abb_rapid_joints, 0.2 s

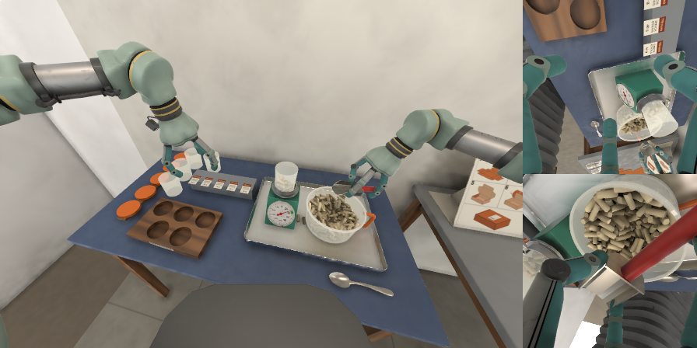R joints 99 59 -97 88 -91 89 -18, 532 -306 967, 7 43 -90, -95 -26 -20, 88, tips 0 -11 147, 67 41 145, -54 41 145. L joints 120 40 -107 99 -96 95 33, 514 183 1070, 11 -15 -98, 99 13 9, 96, tips 0 56 147, 48 -28 147, -49 -28 147. Torso joints 324. Base. Head 0 40. Camera 111 -1 1368, 76 0 -65, 0 -100 0
T_ROB_R: MoveAbsJ [98.6,58.9,-96.9,87.9,-91.3,89.3,-17.9], vmax, fine, tool0;
T_ROB_R: g_MoveTo 88.4;
T_ROB_R: Set_thumb [0.0,-10.6,147.1];
T_ROB_R: Set_index [66.6,41.0,144.6];
T_ROB_R: Set_middle [-53.6,41.5,145.1];
T_ROB_L: MoveAbsJ [120.3,40.2,-106.9,98.5,-96.0,95.3,33.1], vmax, fine, tool0;
T_ROB_L: g_MoveTo 96.1;
T_ROB_L: Set_thumb [0.0,56.2,146.5];
T_ROB_L: Set_index [48.3,-28.0,146.6];
T_ROB_L: Set_middle [-48.6,-28.1,146.6];
Set_torso [324.3];
Set_base [0.0,0.0,0.0];
Set_head [0.0,40.1];

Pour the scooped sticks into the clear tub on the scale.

T_ROB_R: MoveAbsJ [98.6,58.9,-96.9,88.0,-91.4,89.2,-17.7], vmax, fine, tool0;
T_ROB_R: g_MoveTo 73.7;
T_ROB_R: Set_thumb [0.0,11.7,133.4];
T_ROB_R: Set_index [65.9,30.9,146.2];
T_ROB_R: Set_middle [-48.4,20.5,146.8];
T_ROB_L: g_MoveTo 96.5;
T_ROB_L: Set_thumb [0.0,55.9,146.4];
T_ROB_L: Set_index [48.6,-28.2,146.6];
T_ROB_L: Set_middle [-48.9,-28.4,146.6];
Set_base [0.1,0.1,0.0];
Set_head [0.1,40.1];
